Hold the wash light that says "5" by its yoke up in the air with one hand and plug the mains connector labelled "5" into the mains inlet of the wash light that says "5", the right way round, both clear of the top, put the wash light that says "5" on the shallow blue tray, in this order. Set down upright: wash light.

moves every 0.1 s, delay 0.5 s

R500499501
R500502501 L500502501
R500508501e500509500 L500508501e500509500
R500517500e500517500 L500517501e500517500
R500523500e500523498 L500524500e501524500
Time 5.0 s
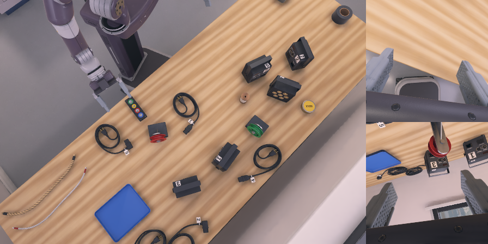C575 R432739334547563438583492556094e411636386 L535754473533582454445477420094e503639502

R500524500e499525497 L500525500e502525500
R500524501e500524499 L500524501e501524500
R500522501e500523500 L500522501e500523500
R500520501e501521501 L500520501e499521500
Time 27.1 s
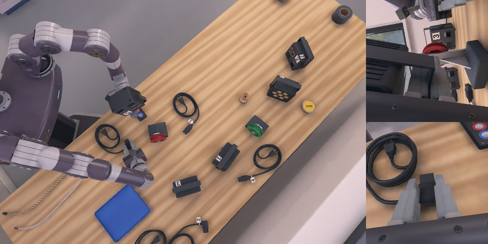C575 R431794303454549574585500552026e403724271 L441773330540499409531594513007e415705384

R500496501500500499500
R501485503501502497500
R503471506503503494500
R505458509504504491500
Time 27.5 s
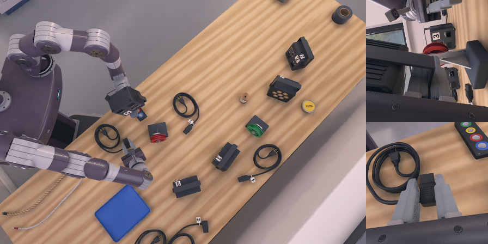C575 R431788303454549574585500552026e402719271 L441773330540499409531594513007e415705384

R506449511505505489500
R507444511506505489500
R507443510506504489500
R507442509506504489500
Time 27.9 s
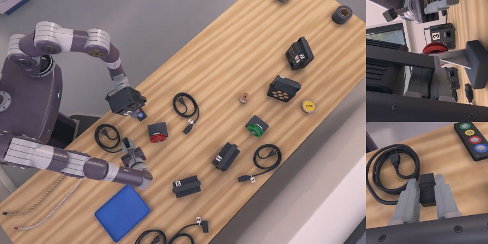C575 R431784304457550576586497551026e401713271 L441773330540499408531594513007e415705384

R506446510506504490500
R500462514505502493500
R494480519503501497500
R493492518
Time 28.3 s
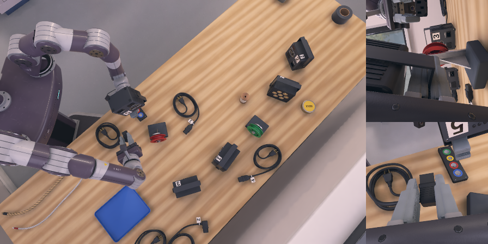C575 R434763308471550582588480544026e395692272 L441773330540499408531594513007e415705384

R494497513
R496498506500500500500
hold
hold
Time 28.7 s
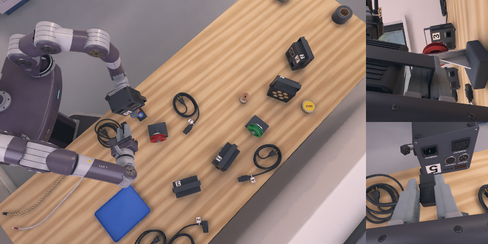C575 R436745314481547586586466538026e389681275 L441773330540499409531594513007e415705384

hold
hold
R498500506
R498500511500500499500
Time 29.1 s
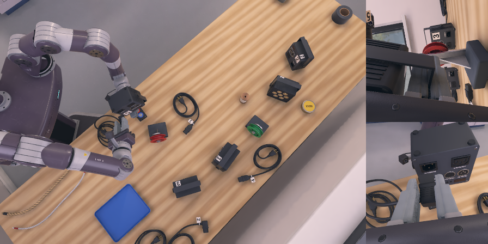C575 R434743318481547586586466537026e388679277 L441773330540499409531594513007e415705384

R498500511
R497499508
R497499506
R497499504
R497499503
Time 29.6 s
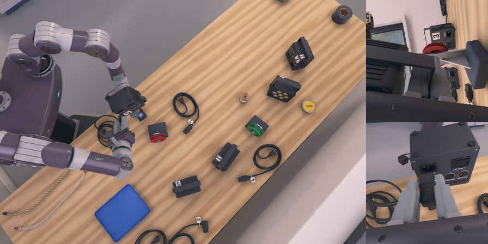C575 R434744321481547586586465538026e387679278 L441773330540499409531594513007e415705384

R497499503
R497499504
R497499504
R497500503
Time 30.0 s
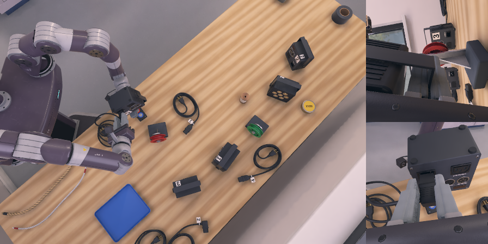C575 R433744323482547586586465538026e387678280 L441773330540499409531594513007e415705384

hold
hold
hold
R498499502 L500498499501499501500
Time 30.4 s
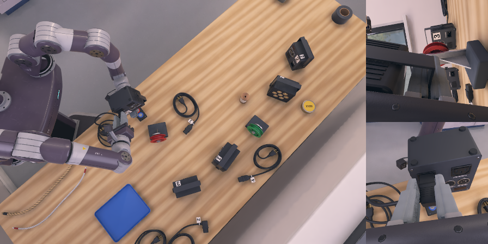C575 R433744325482547586586465538026e387678280 L441773330540499409531594513007e415705384

R498499503 L500498498502499501500
R497499504 L500499498504499502500
R497500505501500500500 L500500497506498502500
R496500506 L501501497507498503500
L501501497508497504500
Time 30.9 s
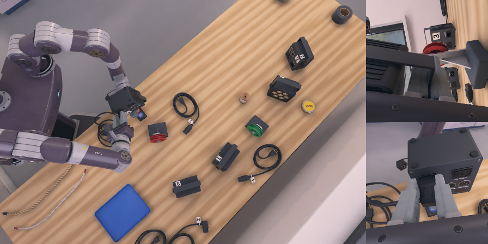C575 R432744325482547586586465537026e386678280 L441773330541499409531594513007e415705384

R496500506501499501500 L501501497508497503500
L502501496508497503500
R496501507 L503501495508497503500
R495501508502499501500 L503501494509497503500
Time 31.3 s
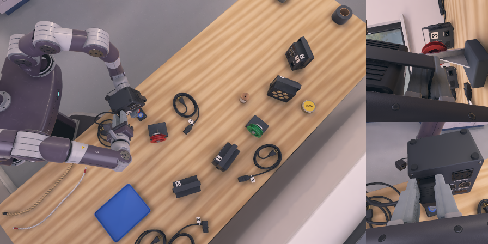C575 R432744326482547586586464537026e386677281 L441774330541502409530594516007e415704383

R494501509 L503502493509497504500
R494501510 L503502493510497504500
R494501511503499502500 L504502492511496504500
R494501511 L504502491511496504500
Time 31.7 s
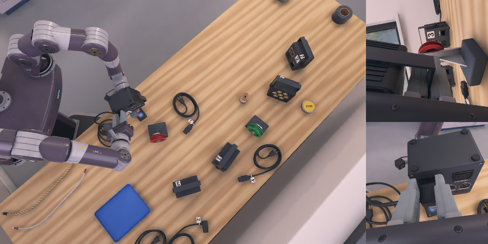C575 R432744326482548586586465538026e386677281 L441774330543506410528594519008e415702383

R494501511 L505502491511496504500
R493501512 L505502492511496504500
R493502514 L505502491512496504500
R492502514
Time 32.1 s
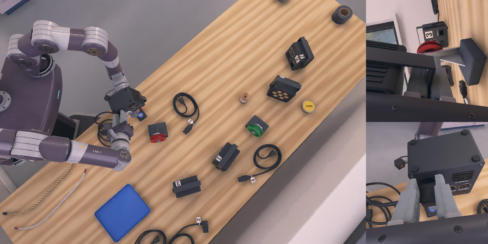C575 R432744326482547586586465537026e386678281 L441774330543508410527594521008e415701383

L505503490512496505500
R493502513
hold
hold
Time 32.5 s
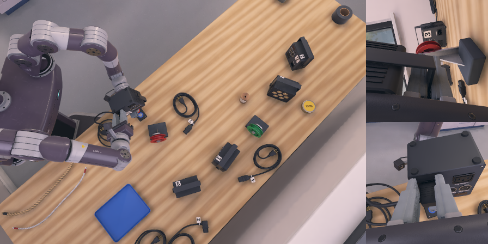C575 R432744327482547586586465537026e386677281 L441774330544509410526594522009e415700383

hold
R494502511 L505502492510497503500
R494501509 L504501493508498502500
R495501507502499501500 L502500494506498501500
R495500505501499501500 L501499496504499501500
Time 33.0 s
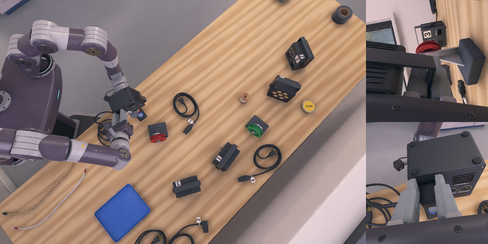C575 R432744327482547586586465537026e386677281 L441774330544509410526594522009e415700383

R496500504 L500497496500501499500
R497500503500500500500 L500496497498502498500
L500497498498501499500
R498499501 L498498499499501499500
R498499499 L498498500499501499500
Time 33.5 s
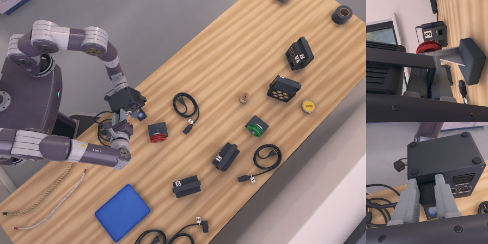C575 R432744327482547586586465537026e386677282 L441774330543507410527594521009e415702383

R500498498500500500500 L498497501499501499500
R500498498499500500500 L497497502498501499500
hold
L497498502498501499500
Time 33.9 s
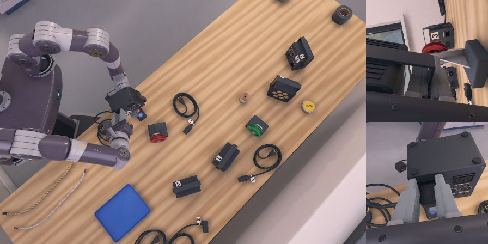C575 R431744328482548586586465537026e386677282 L441773330540499409531594513007e415705384

hold
R500498497
L498497502
hold
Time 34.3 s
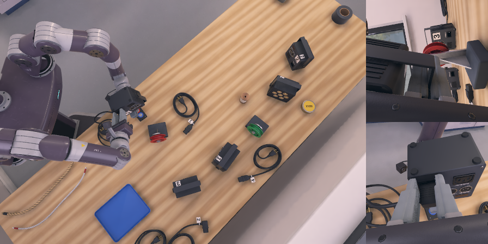C575 R431744327481547586586465538026e386677282 L441773330540499408531594512007e415705384

R500499499 L498498501499500499500
R499499500500500500510 L499499500501500500500
R499499500500501500505
R499499500500501499505 L499498500
hold
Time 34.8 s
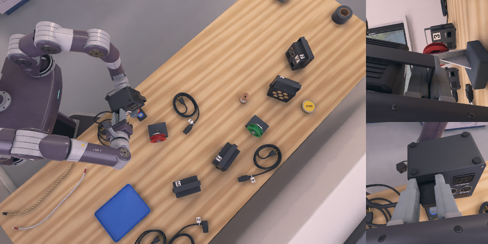C575 R431744327481547586586465538026e386677282 L441773330540499408531594512007e415705384

R499498498
R500495493
R502492486500500500503
R503487478
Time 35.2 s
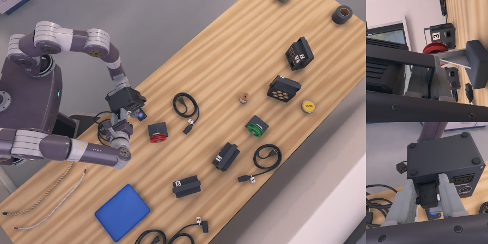C575 R431744328482547586586465537034e386677282 L441773330540499408532594513007e415705384

R501484472 L499498497501500499500
R494480465 L499495485506499492500
R486476457 L499492470513499483500
R478473452 L498490455519499474500
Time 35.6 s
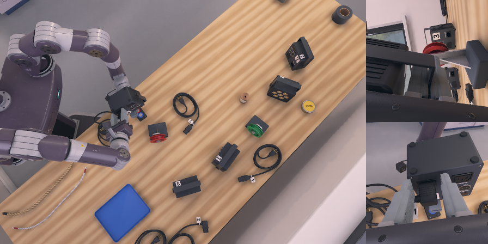C575 R432743325482547586586464537044e386677280 L441773330540499408532594513007e415705384

R473473453 L498488445522499468500
R476478462 L498486441523499466500
R483485473 L498486442523498466500
R491492487 L499486444523498467500
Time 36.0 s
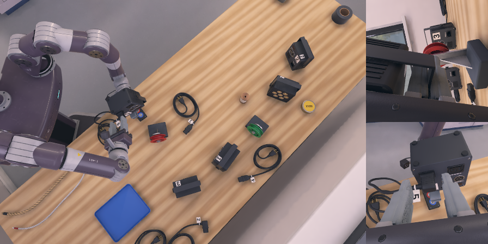C575 R432736312483548586586465537044e383673273 L441773326541501409539590519007e415702377

R496497497 L499485444523499467500
L499484443523499467500
L498484443522499467500
L498484443522499468500
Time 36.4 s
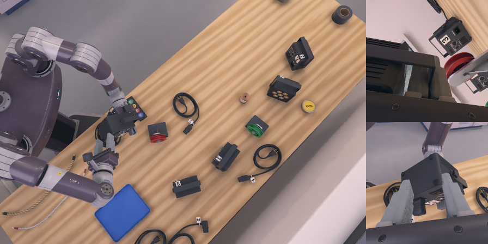C575 R422726294483548586586464537044e375667267 L441769302546511412574550545007e406693354

L498483443523499468500
L498482444522500468500
L498483444522500468500
L498483443522499467500
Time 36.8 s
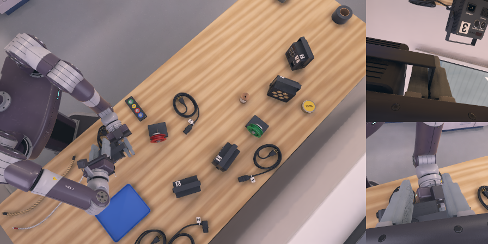C575 R421725292482548586586465537044e375667267 L442764278556516419583488554007e394688335

L497482443522499468500
L496481443523500468500
L496483446522500469500
L496497463515500479500
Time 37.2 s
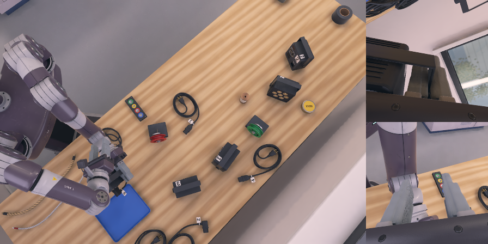C575 R421725291482548586586465537044e375667267 L443759253565513425560431540007e384692322

L496512483507501491500
L497515495
L498512500
L499505501
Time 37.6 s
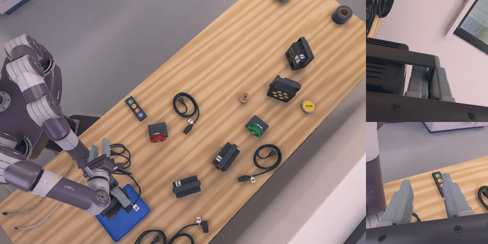C575 R421725291482548586586465537044e375667267 L443753228572503430515402510007e377705312

L499501501500500500500
hold
hold
hold
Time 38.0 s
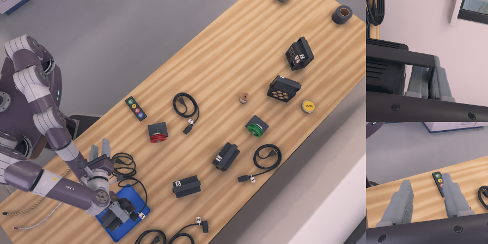C575 R421725292482548586586465537044e375667267 L442758220572501430501400500007e376715310

hold
R499498502 L499497502
L499496503
hold
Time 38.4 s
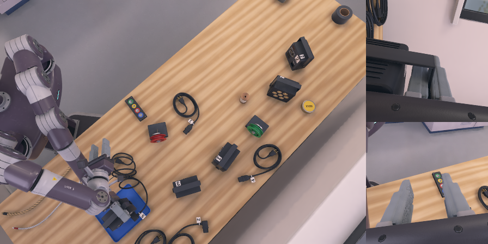C575 R421725291482548586586465537044e375667267 L442760220572500430500400500007e376717310

R499499502
hold
hold
L499499501
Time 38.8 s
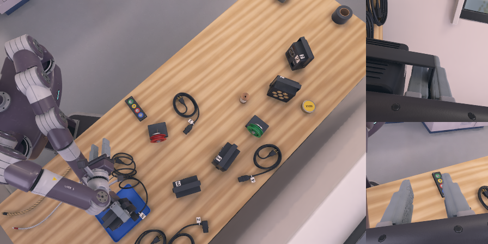C575 R421725292482548586586465537044e375667267 L442759220572500430500400500007e376717310

L499501501
L499502501
L499503502
L499503502
L499503502
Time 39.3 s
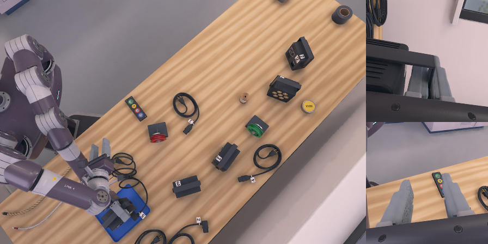C575 R421725292482548586586465537044e375667267 L442759220572500430500400500007e376717310

L498503501
L498502501
L499502501
L499503502
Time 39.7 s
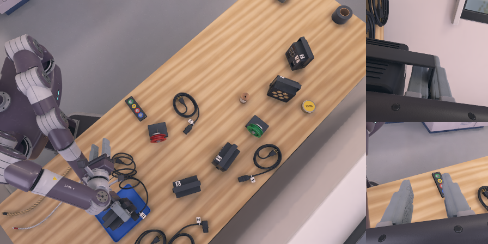C575 R421725292482548586586465537044e375667267 L442761220572500430500400500007e376719310

L499503502
L499502501
L499503501
L498504502
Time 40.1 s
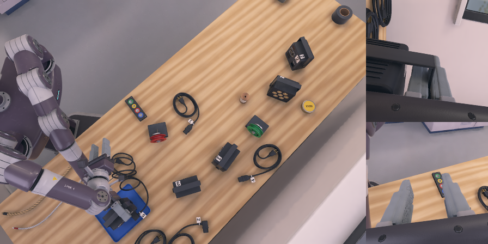C575 R421725292482548586586465537044e375667267 L442763220572500430500400500007e376722310

L499502502
L499502502
L499503502
L499498501
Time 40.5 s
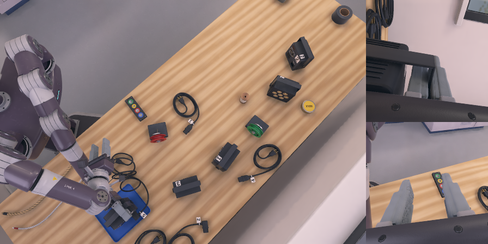C575 R421725292482548586586465537044e375667267 L442765220572500430500400500007e376724311

hold
hold
hold
hold
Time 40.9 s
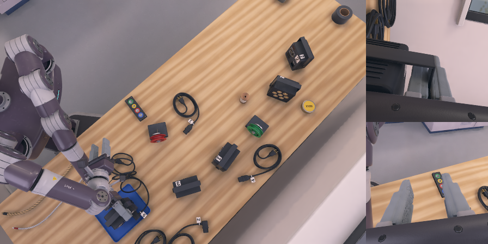C575 R421725292482548586586465537044e375667267 L442767220572500430500400500007e376726311

hold
hold
L498498502
L498500502500500500510
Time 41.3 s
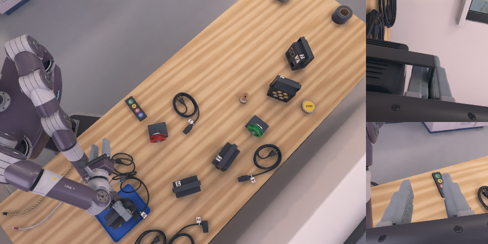C575 R421725292482548586586465537044e375667267 L442767220572500430500400500007e376726311

L499500501500500500508
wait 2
L499499502
hold
L498499502
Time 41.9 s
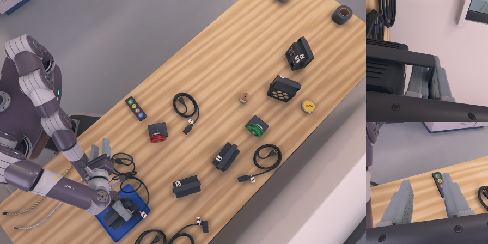C575 R421725292482548586586465537044e375667267 L442767220572500430500400500015e376726311

L494499507
L488499512
L482498517
L479498521
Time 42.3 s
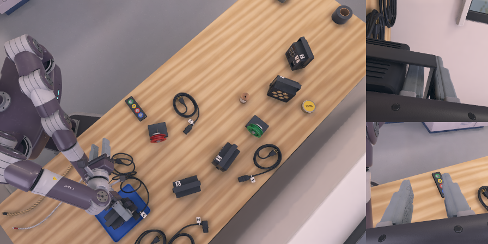C575 R421725292482548586586465537044e375667267 L442768220572500430500400500015e376726311

L478497523
L477494523499500500510
L476482523
L478471522500499500509
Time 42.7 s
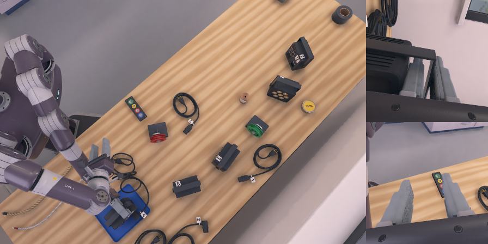C575 R421725292482548586586465537044e375667267 L439768223572500430500400500015e375722310

L482471517
L488477512
L494487507
L498495503
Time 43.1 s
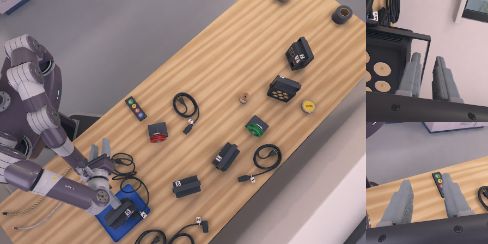C575 R421725292482547586586465537044e375667267 L428764234571500430501400500025e371707311

L499498501
hold
hold
hold
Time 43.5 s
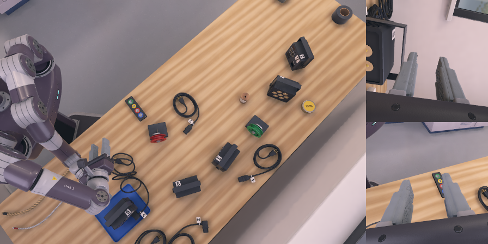C575 R421725292482548586586465537044e376667267 L422755240572501430501400500030e368695313

hold
hold
hold
hold
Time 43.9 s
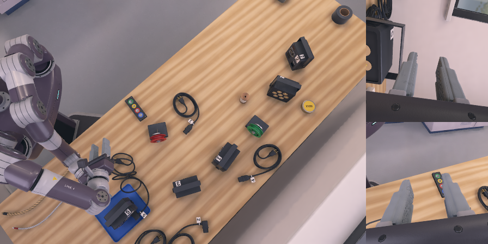C575 R421725292482548586586465537044e375667267 L422755240572501430501400500030e368695313

hold
hold
hold
hold
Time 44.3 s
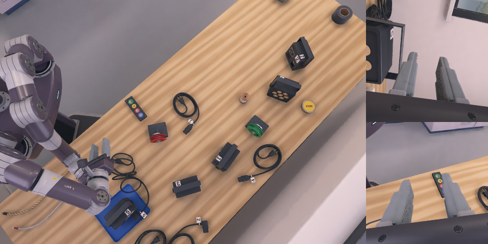C575 R421725292482548586586465537044e375667267 L422755240572501430501400500030e368695313

hold
hold
hold
hold
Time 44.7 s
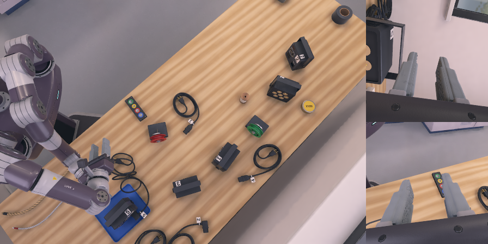C575 R421725292482548586586465537044e375667267 L422755240572501430501400500030e368695313

done
